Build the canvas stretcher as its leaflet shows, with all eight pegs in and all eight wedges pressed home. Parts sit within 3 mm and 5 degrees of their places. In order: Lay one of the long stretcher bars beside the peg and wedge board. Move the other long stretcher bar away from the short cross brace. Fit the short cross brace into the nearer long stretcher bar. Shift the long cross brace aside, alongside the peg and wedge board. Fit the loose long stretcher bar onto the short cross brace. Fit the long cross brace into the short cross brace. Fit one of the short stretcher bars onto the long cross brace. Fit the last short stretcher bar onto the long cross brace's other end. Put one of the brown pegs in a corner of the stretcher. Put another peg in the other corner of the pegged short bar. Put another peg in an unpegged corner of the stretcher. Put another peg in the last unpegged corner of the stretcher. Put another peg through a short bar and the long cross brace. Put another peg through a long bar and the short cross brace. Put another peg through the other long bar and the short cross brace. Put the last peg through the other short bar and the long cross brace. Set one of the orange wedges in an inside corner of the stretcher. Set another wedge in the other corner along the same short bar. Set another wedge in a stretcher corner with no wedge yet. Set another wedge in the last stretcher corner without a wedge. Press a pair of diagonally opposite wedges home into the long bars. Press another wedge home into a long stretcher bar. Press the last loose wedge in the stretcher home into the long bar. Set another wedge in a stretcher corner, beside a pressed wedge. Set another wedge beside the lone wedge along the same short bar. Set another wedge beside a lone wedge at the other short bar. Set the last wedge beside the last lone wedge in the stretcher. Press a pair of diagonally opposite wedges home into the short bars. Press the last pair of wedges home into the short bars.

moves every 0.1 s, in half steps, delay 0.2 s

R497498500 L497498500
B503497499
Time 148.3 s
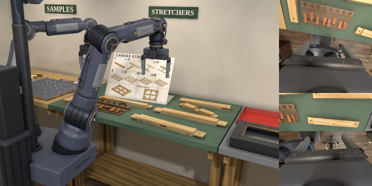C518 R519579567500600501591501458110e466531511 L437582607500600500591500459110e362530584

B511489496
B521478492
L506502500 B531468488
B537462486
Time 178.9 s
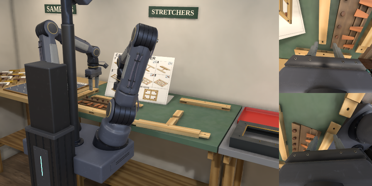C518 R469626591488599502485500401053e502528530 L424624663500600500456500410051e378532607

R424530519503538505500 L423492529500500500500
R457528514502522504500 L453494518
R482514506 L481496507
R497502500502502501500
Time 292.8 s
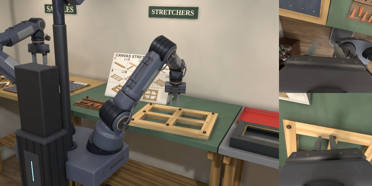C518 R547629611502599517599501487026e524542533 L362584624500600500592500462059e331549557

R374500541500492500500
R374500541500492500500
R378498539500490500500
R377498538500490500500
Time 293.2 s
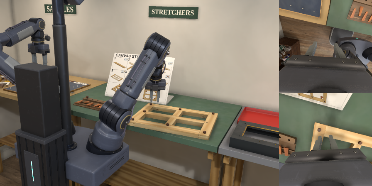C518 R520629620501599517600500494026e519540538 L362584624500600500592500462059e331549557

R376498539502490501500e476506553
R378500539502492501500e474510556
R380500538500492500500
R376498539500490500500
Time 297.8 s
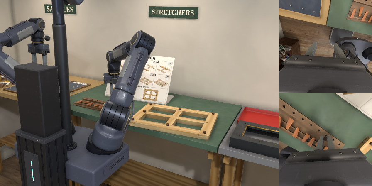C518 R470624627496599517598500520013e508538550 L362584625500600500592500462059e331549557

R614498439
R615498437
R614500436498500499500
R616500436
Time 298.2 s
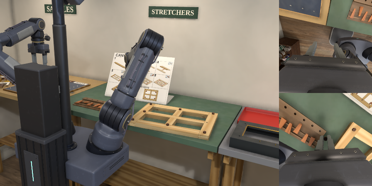C518 R495623614496599517598500520013e513535531 L362584624500600500592500462059e331549557

R615500437
R616500436
R615498437
R611498439
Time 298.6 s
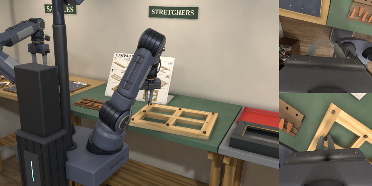C518 R520624600496599516598500520013e512534519 L362584624500600500592500462059e331549557

R615500437498500499500
R616500436
R616500436
R616500436
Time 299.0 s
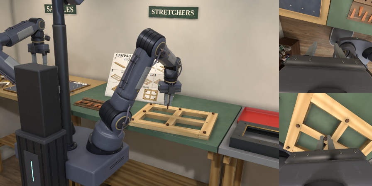C518 R545624587497599516598500520013e512534515 L362584624500600500592500462059e331549557

R611502439
R610502441
R600506446
R583514454
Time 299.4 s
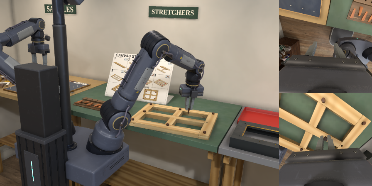C518 R567624575497599516598500520013e516536516 L362584624500600500592500462059e331549557

R555522468e536524501
R524524487
R504516498
R497506500 L498500499
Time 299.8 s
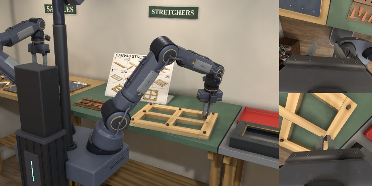C518 R585627565497599516598500520013e525542517 L363584624500600500592500462059e331549557

hold
hold
hold
hold
hold
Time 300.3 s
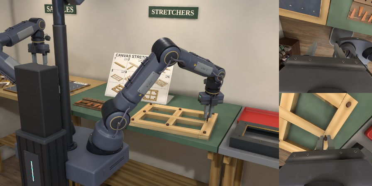C518 R585629565497599516598500520013e526542517 L363584624500600500592500462059e331549557

R497500500
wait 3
R501500498503500500500
R501504498506500500500
R498516499506500500500
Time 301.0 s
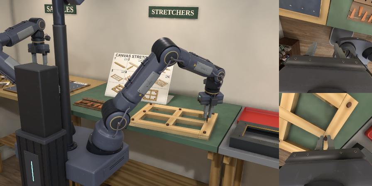C518 R585629565497599516598500520013e526542517 L363584624500600500592500462059e331549557

R497528500
R498530499
R500526497
R500518497
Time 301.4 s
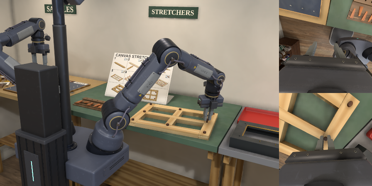C518 R585633565498598519598498520013e527543516 L362584624500600500592500462059e331549557

R500506497
R498502499
hold
hold
R500502497500500500513
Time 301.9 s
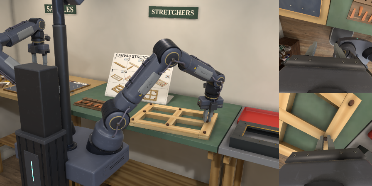C518 R585634565498598519598498520013e527543516 L362584624500600500592500462059e331549557

hold
hold
hold
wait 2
R498488499
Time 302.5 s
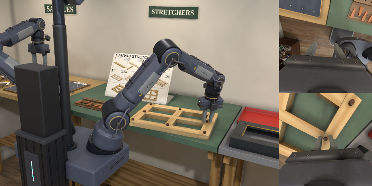C518 R585635565498598519598499520026e527543516 L363584624500600500592500462059e331549557

R498472499
R499470502
R500484500
R498496499
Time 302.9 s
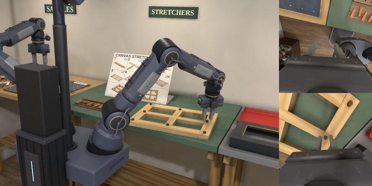C518 R585631565498598519598498520026e526543516 L363584624500600500592500462059e331549557

hold
hold
R498498499500500500474
hold
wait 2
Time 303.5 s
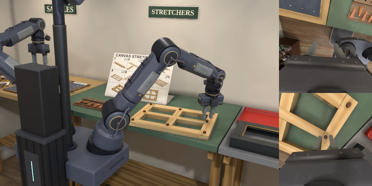C518 R585630565498598519598499520024e526542516 L363584624500600500592500462059e331549557

hold
hold
R498504499493498499500
R500510494478498498500
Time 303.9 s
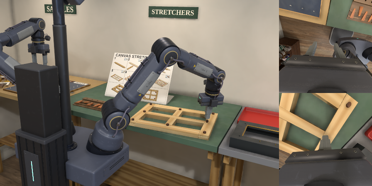C518 R585630565498598519598499520000e526542516 L363584624500600500592500462059e331549557

R500510494476500498500
R500504497
hold
hold
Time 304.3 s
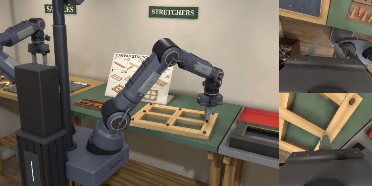C518 R585632564498600507598500520000e527543519 L363584624500600500592500462059e331549557

hold
R498502499
R498506499
R498508499
R500508500
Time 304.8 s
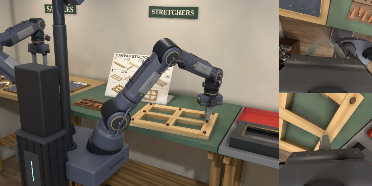C518 R585632564498600506598500520000e527543519 L363584624500600500592500462059e331549557

R500514500
R500516500
R500518500
hold
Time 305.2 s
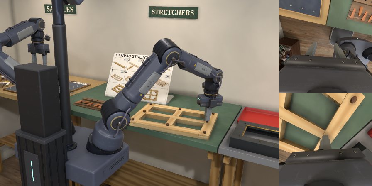C518 R585633564499600506598500520000e528544520 L362584624500600500592500462059e331549557

hold
R500502500500500500526
R493490502
R463478516500506500500
R427472530500512500500
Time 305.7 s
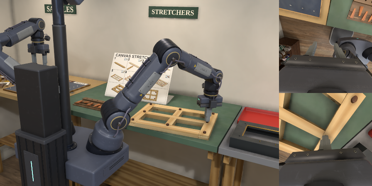C518 R585634564499600506598500520000e528544520 L362584624500600500592500462059e331549557

R403480541498514499500
R390490544497516500500
R386496545497518500500
R388498547499518502500
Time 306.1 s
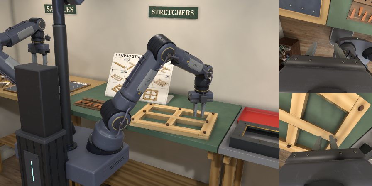C518 R569629571500600506599500512026e518537518 L362584624500600500592500462059e331549557

R388500547499518502500
R389500545497518500500
R386498545498518499500
R388498547500518500500
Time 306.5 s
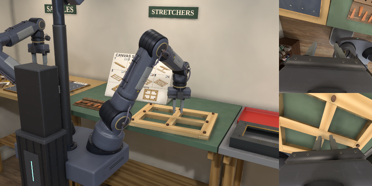C518 R544629581500600504600500498026e512534518 L362584624500600500592500462059e331549557

R388500547499518502500
R389500545499518502500
R389500545499518502500
R385500547499518502500
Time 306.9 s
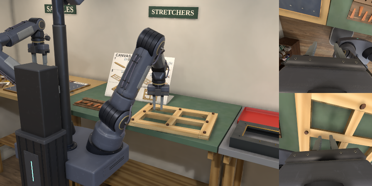C518 R523629591501600503599499486026e511534521 L362584624500600500592500462059e331549557

R388500547499518502500
R389500545499518502500e496508567
R393504543499518502500
R405510538500516503500
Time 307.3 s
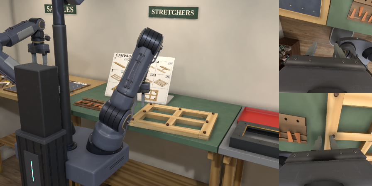C518 R495629602501600501596499472026e510535536 L362584624500600500592500462059e331549557

R425524531500512503500
R453532518499508502500
R478522508
hold
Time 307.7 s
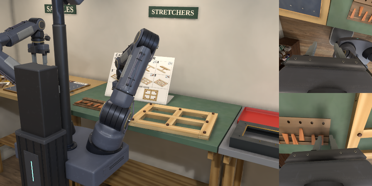C518 R476633610501600499593499462026e506537550 L362584624500600500592500462059e331549557

R501500498502500501500
hold
R503500497
R503512497
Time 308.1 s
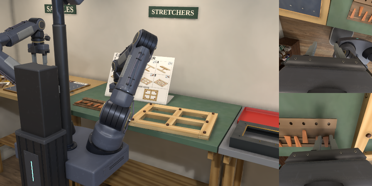C518 R475635611500600499592500461026e506538551 L362584624500600500592500462059e331549557

R503524500502502501500
R503518500
R501506498
hold
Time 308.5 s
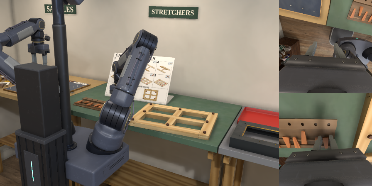C518 R475638611500600500592500460026e506538553 L362584624500600500592500462059e331549557

hold
hold
hold
R503498497
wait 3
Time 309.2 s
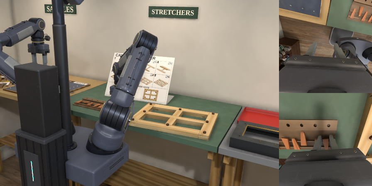C518 R475639611500600500592500460026e506538552 L362584624500600500592500462059e331549557

R500500497501500498492
hold
hold
hold
hold
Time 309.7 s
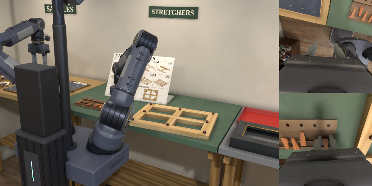C518 R475639611500600500592500460025e506538552 L362584624500600500592500462059e331549557

hold
R501492498
R501482498
R520468485
R551454464499498502500
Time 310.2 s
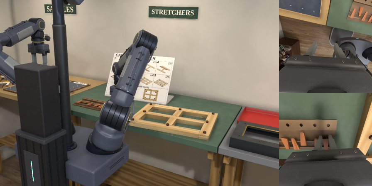C518 R475638611500600500592500460021e506538551 L362584624500600500592500462059e331549557

R582458443
R600478430
R610494425
R610502425
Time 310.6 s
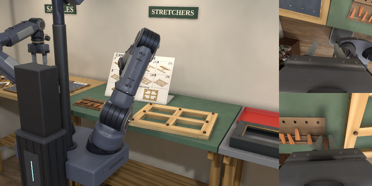C518 R488630602499600500592501461021e509534534 L362584624500600500592500462059e331549557

R595516433
R573534447498498499500
R548546467
R520548488
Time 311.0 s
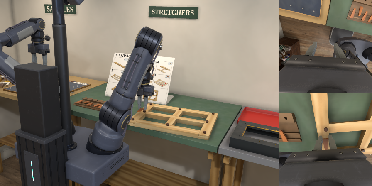C518 R509632587499600500592501461021e509533520 L362584624500600500592500462059e331549557

R503534497500500500500
R500516500
hold
hold
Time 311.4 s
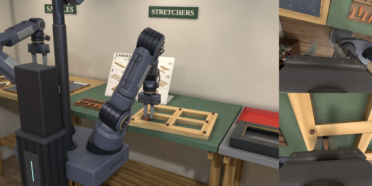C518 R514640585499600500592501462021e512534523 L362584624500600500592500462059e331549557

hold
R496500489500498500500
R491500479498498499500
R490500478498496499500
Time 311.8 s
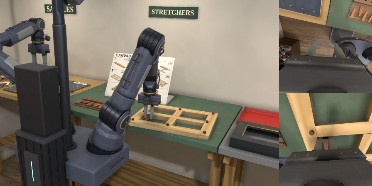C518 R513641584499600500593501462021e511534523 L362584624500600500592500462059e331549557

R490500478498496499500
R491500479
R491500479
R491500479
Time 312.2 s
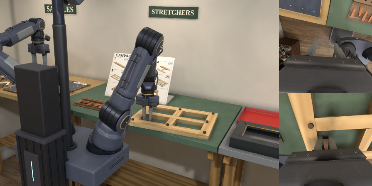C518 R511641580500600499593499464021e509533520 L362584624500600500592500462059e331549557

R493500481
R496500489
hold
hold
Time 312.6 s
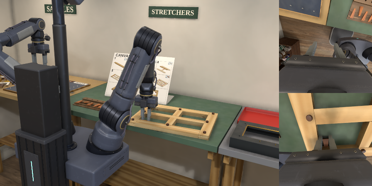C518 R510641576500600499593499464021e508532517 L362584624500600500592500462059e331549557

R500498497
hold
R500500500500500500505
R500500500
hold
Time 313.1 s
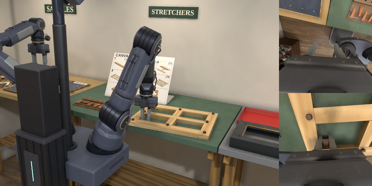C518 R510641576500600499593499464021e508532517 L362584624500600500592500462059e331549557

hold
R500486497
R500464497
R482450509501500498500
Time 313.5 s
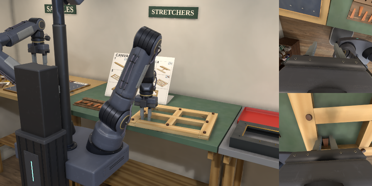C518 R510640576500600499593499464026e507532516 L362584624500600500592500462059e331549557

R453448528504502498500
R423462545507504498500
R404480555508504496500
R395494560510504498500
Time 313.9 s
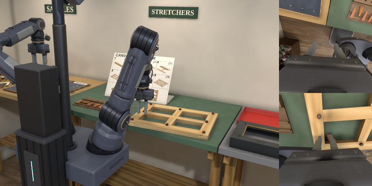C518 R500630582502600502593499463026e505531514 L362584624500600500592500462059e331549557

R392498561510506498500
R390500562511506496500
R393500562511504496500
R392500561511504499500e476510594
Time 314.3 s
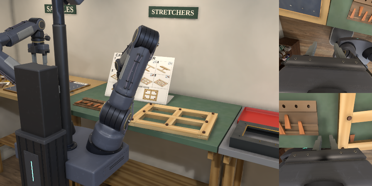C518 R477629595505600508591498459026e505532530 L362584624500600500592500462059e331549557

R392500561511506499500e464514593
R390500562510506498500
R395498560511504496500
R399500559511504496500
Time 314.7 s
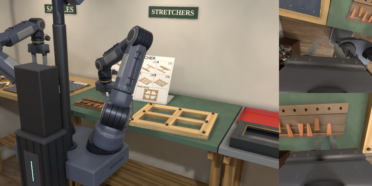C518 R456629607508599514590499456026e500534546 L362584624500600500592500462059e331549557

R398506556510504498500
R420516545507504498500
R442528532507504498500
R469528518
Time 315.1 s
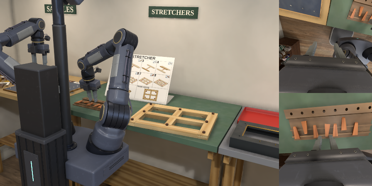C518 R432631621512597521588499453026e480539566 L362584624500600500592500462059e331549557

R489512507
hold
hold
hold
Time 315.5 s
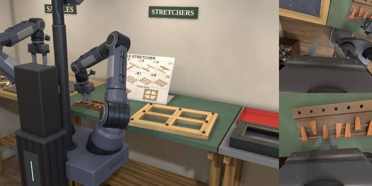C518 R427635624512597522588500452026e476541569 L362584624500600500592500462059e331549557

R503514497
R501528496
R501520496
hold
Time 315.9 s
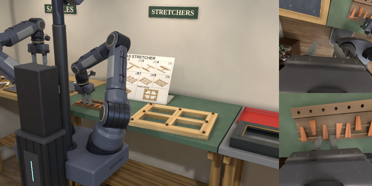C518 R428637623512597522588500452026e476542569 L362584624500600500592500462059e331549557

R503500497
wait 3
R501500498501498498492
hold
R501500498500500500500
